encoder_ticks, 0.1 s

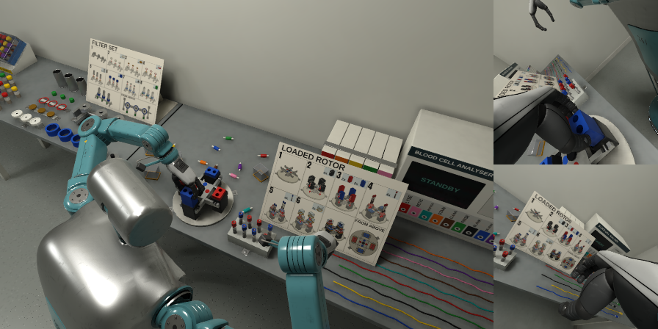R joints 140 77 -68 115 -81 109 -141, 399 -371 311, 0 0 -100, 100 0 0, 51, tips 15 14 124, 21 79 125, 4 80 125. L joints 107 59 -69 133 104 -68 5, 390 125 141, 1 -1 -100, -30 95 -1, 39, tips 15 -20 124, 21 -74 125, 4 -74 125. Torso joints 186. Base. Camera 2 -539 1092, 48 48 -74, 70 -71 0
3643,2923,1275,3351,1125,3293,445,51,15,14,124,21,79,125,4,80,125,3266,2714,1260,3565,3229,1271,2107,39,15,-20,124,21,-74,125,4,-74,125,186,0,0,2048

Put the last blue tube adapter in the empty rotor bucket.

3643,2923,1275,3351,1125,3293,445,51,15,14,124,22,80,125,4,81,125,3221,2726,1238,3586,3175,1303,2103,24,16,-38,120,20,-61,122,4,-67,123,186,0,0,2048
